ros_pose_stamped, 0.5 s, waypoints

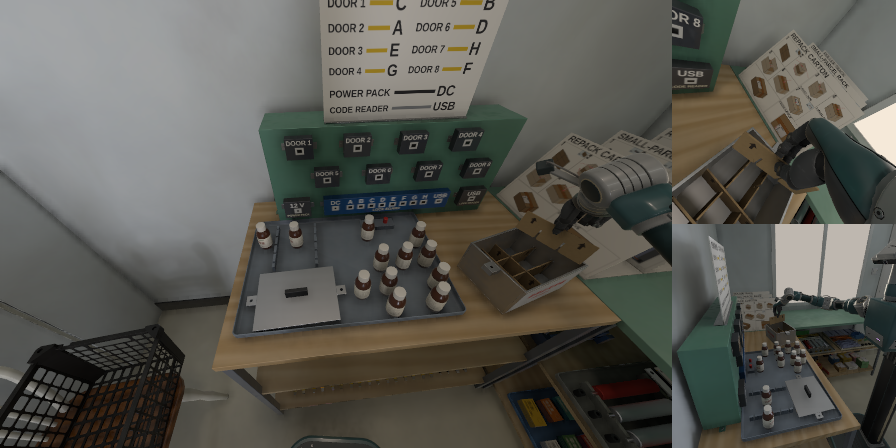R 552 -538 188, 4 -6 -100, 62 -78 7, 0, tips 15 40 123, 23 53 125, 6 52 125, -10 43 56, -22 42 51. Base. Camera 135 -3 580, 73 3 -69, 4 -100 0
pose: {position: {x: 0.5519, y: -0.5380, z: 0.1877}, orientation: {x: 0.944, y: 0.327, z: 0.008, w: 0.033}}
gripper: {position: 0.0000}
thumb: {thumb_x: 0.0150, thumb_y: 0.0399, thumb_z: 0.1234}
index: {index_x: 0.0228, index_y: 0.0532, index_z: 0.1248}
middle: {middle_x: 0.0060, middle_y: 0.0518, middle_z: 0.1249}
ring: {ring_x: -0.0100, ring_y: 0.0427, ring_z: 0.0560}
little: {little_x: -0.0218, little_y: 0.0415, little_z: 0.0510}
base: {forward: 0.0000, left: 0.0000, turn_left: 0.000}

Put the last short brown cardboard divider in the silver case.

pose: {position: {x: 0.5521, y: -0.5384, z: 0.1555}, orientation: {x: 0.947, y: 0.317, z: 0.012, w: 0.040}}
thumb: {thumb_x: 0.0150, thumb_y: 0.0589, thumb_z: 0.1154}
index: {index_x: 0.0217, index_y: 0.0441, index_z: 0.1213}
middle: {middle_x: 0.0053, middle_y: 0.0425, middle_z: 0.1201}
ring: {ring_x: -0.0104, ring_y: 0.0422, ring_z: 0.0565}
little: {little_x: -0.0214, little_y: 0.0415, little_z: 0.0509}
base: {forward: 0.0001, left: 0.0001, turn_left: 0.000}
